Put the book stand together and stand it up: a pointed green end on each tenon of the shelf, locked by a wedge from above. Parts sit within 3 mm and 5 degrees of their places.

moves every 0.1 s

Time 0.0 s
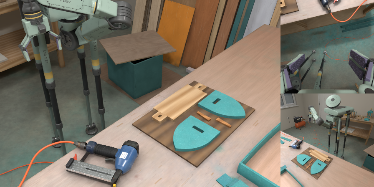C537 R407646511507600494418502443120e482619542

hold
R500499500
R500495500e500495500
R500489500e500489500
R500487500e500486500
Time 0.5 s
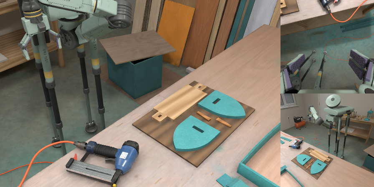C537 R407644511507600494418502443120e482617542

R500491500e500491500
hold
hold
hold
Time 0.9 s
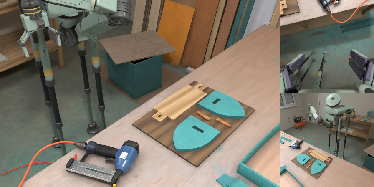C537 R407642511507600494418502443120e482615542

hold
hold
B499503500
B498508500
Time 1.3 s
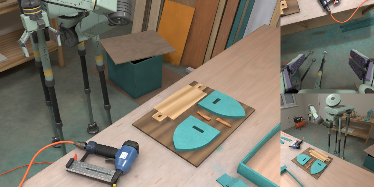C537 R407642511507600494418503443120e482615542

B497514500
R501500501 B496520500
B495525500
B494530500
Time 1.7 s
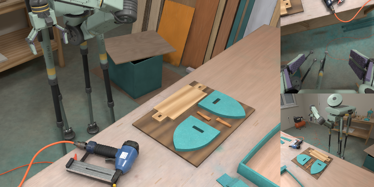C537 R414642517507600494418503443120e488615547

B493533500
B492537500
B491539500
B491541500
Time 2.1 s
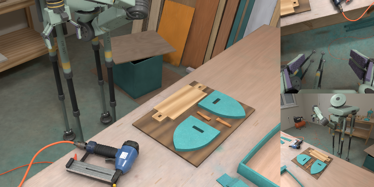C537 R426642528507600494418502443120e499615558

B491543500
B490544500
B490544500
B491543501
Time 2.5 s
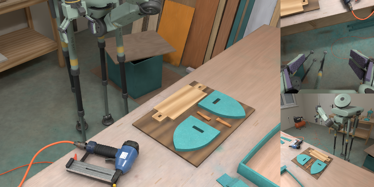C537 R440642541507600494418502443120e513615570

B491542500
B492540500
B492537500
B493533500
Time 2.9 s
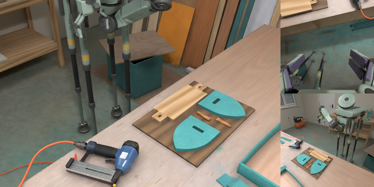C537 R453642552507600494418502443120e526615582

B493529500
B495523500
B496519500
B497513500
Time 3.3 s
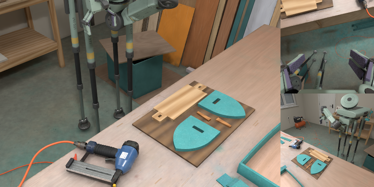C537 R460642558507600494418502443120e534615589

B498508500
hold
hold
hold
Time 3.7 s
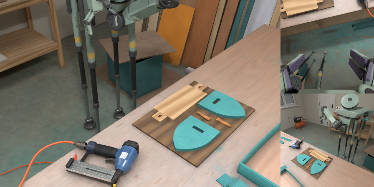C537 R461642559507600494418502443120e535615590

hold
hold
R509505498500503500497
R520510495500506501490
R532515493500510502500e526524515
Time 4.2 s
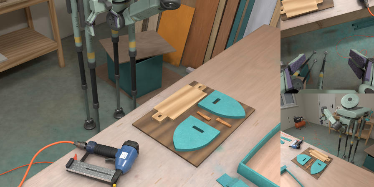C537 R464644558507600494415502447115e538618591

R540519491500512502488e530517531
R545521490500514502500e530511542
R548522489500515502489e528513543
R548522489500515503500e524514541
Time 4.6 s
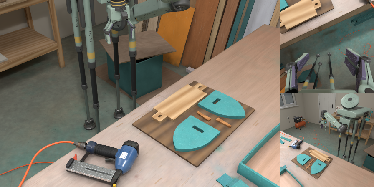C537 R482652554502600493407499464100e550625606

R547522489500515502489e520515537
R548522489500515502500e516513535
R546522490500515502489e512512530
R548523489500515502500e509508529
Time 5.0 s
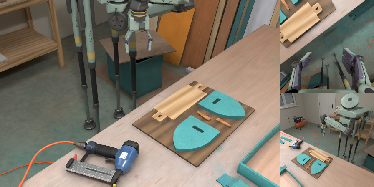C537 R502662550496600494401495485086e557631620

R548523489500515502489e509514522
R547522490500515501500e506512515
R548523489501515501489e505510513
R548522489501515502500e504510509
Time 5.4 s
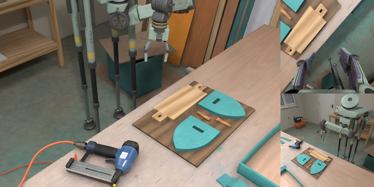C537 R522671545492600496400492506072e560636628

R547522490501515502489e502505506
R547523490501515501500e502506502
R548522489501515501490
R548522488501515501500e501508492
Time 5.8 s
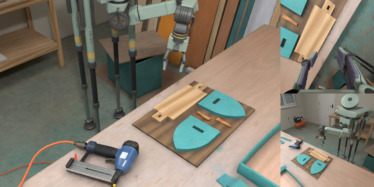C537 R542681541488599500404489527058e561640628

R548523489501515501493e499502490
R547522489501515500500e499505487
R546521489501515501500
R547523488502515501500
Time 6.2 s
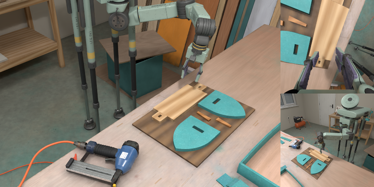C537 R563690537486599505413486547051e561643623

R546522489502515500500
R544521489501514500500
R538518491501512500500
R530514492501510500500
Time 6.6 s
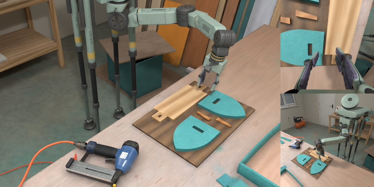C537 R581699533486598510424482562051e560648612

R520509493501507499500
R510504496500504499500
hold
hold
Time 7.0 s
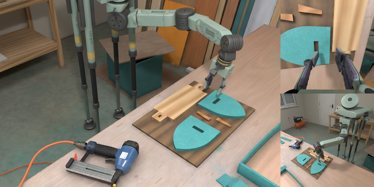C537 R587702532487598512428482567051e558650607

hold
hold
hold
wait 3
R500500499
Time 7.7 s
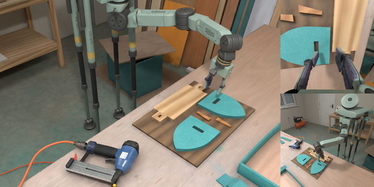C537 R586702532487598512428483567051e558650607

hold
hold
hold
R499508498
R498517496500501500500
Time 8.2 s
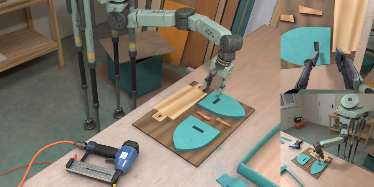C537 R586702531487598512428483567051e558650607

R498521495
R499518496
R500513498
R500509500
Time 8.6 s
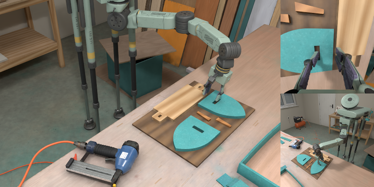C537 R586710530487598512429482568051e558654605

R500507501
R500506500
R502504499
R503502497
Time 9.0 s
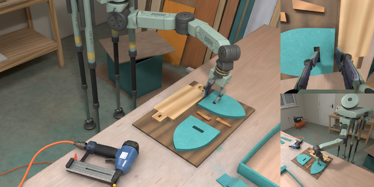C537 R586712530487598512429482568050e558655605

R504501496
R504501496500500499500
R502501497499500498500
R501501499497500497500
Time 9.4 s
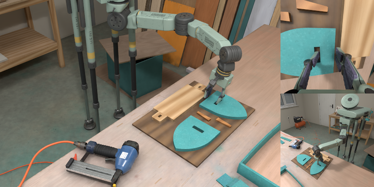C537 R587713528488599512429483568050e557655604

R500502500495500495500
R499503501494500494500
R499503501494500494500
R499502501495500495500
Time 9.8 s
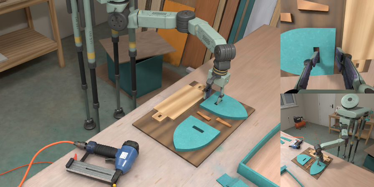C537 R587714529496600504428495569051e560655612

R499503501496500497500
R499504501497500498500
hold
hold
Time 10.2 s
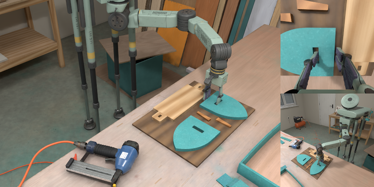C537 R587715529500600500428500569051e561655616

hold
R500500500500500500460
R500500500500500500460
R500500500500500500460
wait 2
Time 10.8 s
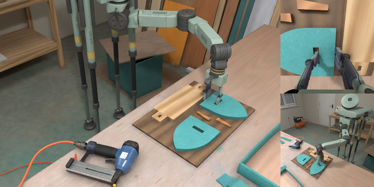C537 R587715529500600500428500569044e561655616

R500500500500500500460
R500501500500500500490
R500501500500500500490
R500501500500500500490
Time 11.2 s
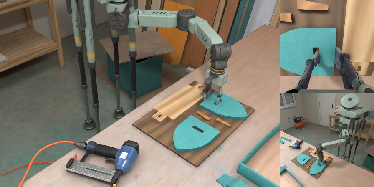C537 R587715529500600500428500569044e561655616

hold
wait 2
R500490500
R500481502500499500500
R502480513500494499500
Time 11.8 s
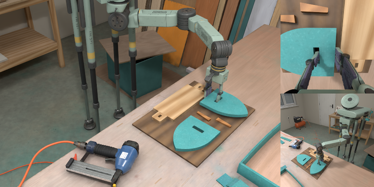C537 R587711530500600500427500568044e561654616

R504487526500487499500
R506494535499483500500
R506496538499481500500
R506498539500481500500
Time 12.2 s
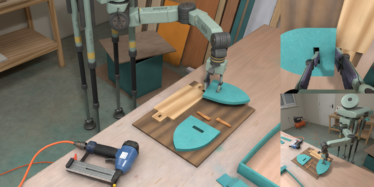C537 R589708544501600500412501548044e563651629

R506499539500481500500
R506500539500481500500
R506499539500481500500
R506499539500481500500
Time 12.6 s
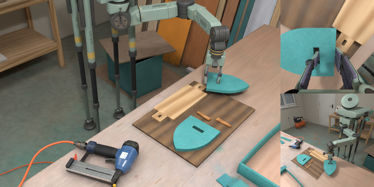C537 R591708559500600500403500525044e563650645

R506499539500481500500
R506499539500481500500
R507499539501481500500
R506499539501481500500
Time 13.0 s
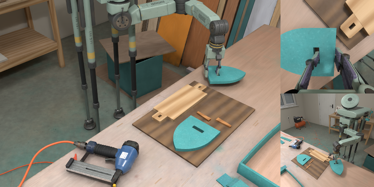C537 R594708577500600500400500494044e561649659

R506500540500480500500
R506499538500481500500
R506499539500481500500
R506499538501481500500
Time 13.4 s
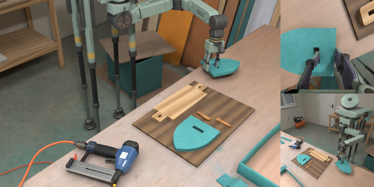C537 R596709593500600499406499466044e556648673

R506499540501481499500
R507499540501481499500
R506499539500481500500
R506500538500481500500
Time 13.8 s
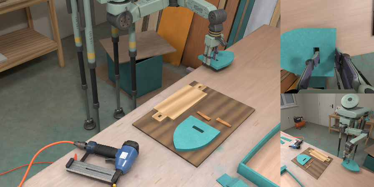C537 R599708609500600499419499441044e550647684

R505502535500483500500
R504511524501489499500e492508514
R502520511501495499500e498513506
R500522502e501511501
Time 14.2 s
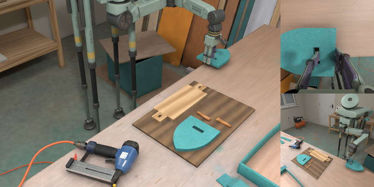C537 R600714618500600500428500430044e546651691

R500516500
R500507500500500500500
R500502500500500500510
R500501500500500500505
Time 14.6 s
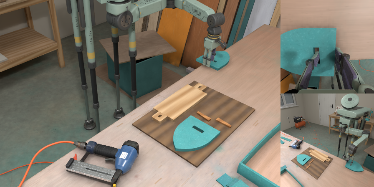C537 R600717618500600500428500431044e547652691

hold
hold
hold
R500500500
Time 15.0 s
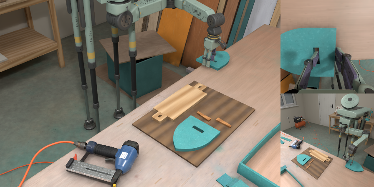C537 R600718618500600500428500431049e547653691

hold
hold
R500490500
R500479500
R500469500
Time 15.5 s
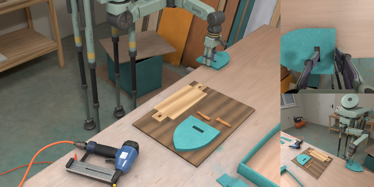C537 R600713618500600500428500431049e546650691

R500467500
R500471500
R500479500
R500489500
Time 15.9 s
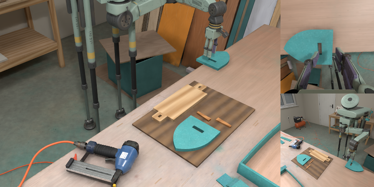C537 R600702618500600500428500431049e546645690

hold
hold
hold
B504501500
B516504500
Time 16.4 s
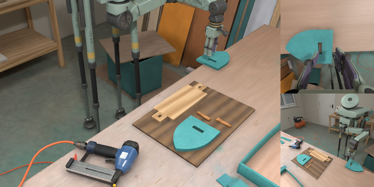C537 R600700618500600500428500431049e546644690

B532507500
B542509500
B540509500
B530508500
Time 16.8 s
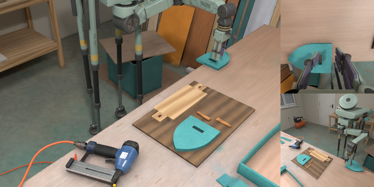C537 R610701606500600500428500431049e556644679

hold
hold
hold
hold
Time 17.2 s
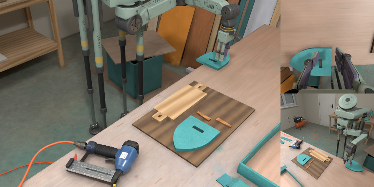C537 R613701604500600500428500430049e559644677

hold
hold
hold
hold
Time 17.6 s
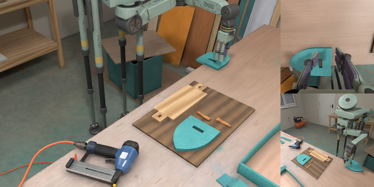C537 R612701604500600500428500431049e558644677

R500500498
R496500490
R492500480
R487500467
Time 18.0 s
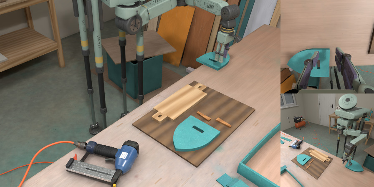C537 R611701600500600500428500430049e560644675

R484500459
R482500453
R481501451500499500500
R481501450
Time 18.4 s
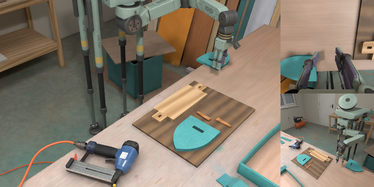C537 R604701582500600500428500430049e566642664

R481500449
R481500451
R480500450
R480500449
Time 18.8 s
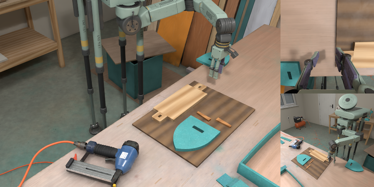C537 R596701560500600500429500430049e572641647

R481500450
R481500450
R481501451500499500500
R481501450
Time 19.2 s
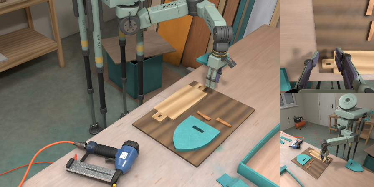C537 R588701540500600501429500430049e575641629

R481500449
R480500450
R480500450
R481501451
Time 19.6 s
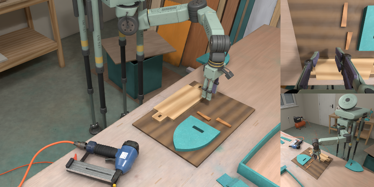C537 R580701519500600501429500429049e573641608

R481500450
R481500449499499500500
R481500451
R482501454
